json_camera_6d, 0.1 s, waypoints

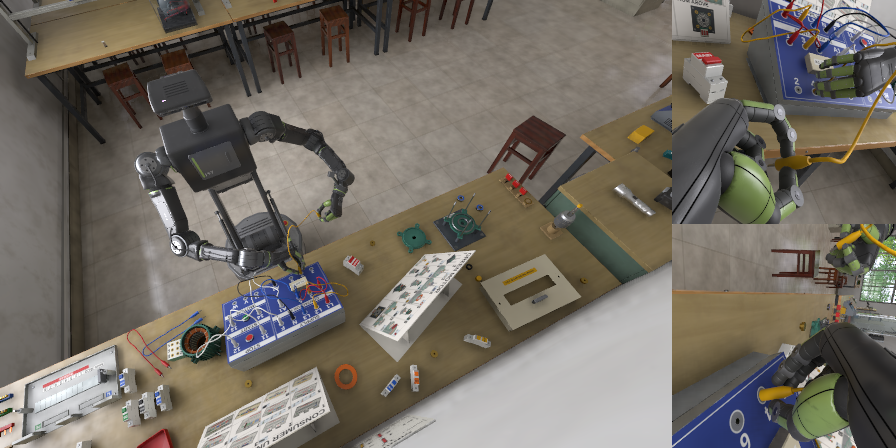R -153 185 1243, 63 69 37, 52 -72 46, 12, tips 12 34 123, 20 61 126, 4 60 126, -13 53 121, -29 55 109. L -75 -22 1348, -77 57 28, -38 -78 50, 0, tips 20 -35 106, 27 -55 107, 6 -45 63, -10 -43 56, -22 -42 51. Base. Camera 2018, -4 -51 -86
{"right": {"position": [-0.153, 0.185, 1.243], "rotation": [-0.581, 0.099, 0.808, 0.517, -0.721, 0.461], "gripper": 0.012, "thumb": [0.012, 0.034, 0.123], "index": [0.020, 0.061, 0.126], "middle": [0.004, 0.060, 0.126], "ring": [-0.013, 0.053, 0.121], "little": [-0.029, 0.055, 0.109]}, "left": {"position": [-0.075, -0.022, 1.348], "rotation": [-0.504, -0.278, -0.818, -0.385, -0.775, 0.501], "gripper": 0.000, "thumb": [0.020, -0.035, 0.106], "index": [0.027, -0.055, 0.107], "middle": [0.006, -0.045, 0.063], "ring": [-0.010, -0.043, 0.056], "little": [-0.022, -0.042, 0.051]}, "base": [0.000, 0.000, 0.000]}

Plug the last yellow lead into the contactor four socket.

{"right": {"position": [-0.154, 0.184, 1.243], "rotation": [-0.580, 0.099, 0.808, 0.514, -0.725, 0.458], "gripper": 0.030, "thumb": [0.014, 0.027, 0.124], "index": [0.021, 0.069, 0.125], "middle": [0.004, 0.067, 0.125], "ring": [-0.014, 0.067, 0.121], "little": [-0.029, 0.066, 0.110]}, "left": {"position": [-0.075, -0.023, 1.349], "rotation": [-0.504, -0.279, -0.818, -0.385, -0.775, 0.501], "gripper": 0.000, "thumb": [0.023, -0.046, 0.102], "index": [0.021, -0.045, 0.101], "middle": [0.006, -0.045, 0.063], "ring": [-0.010, -0.042, 0.056], "little": [-0.022, -0.042, 0.051]}, "base": [0.000, -0.001, 0.000]}
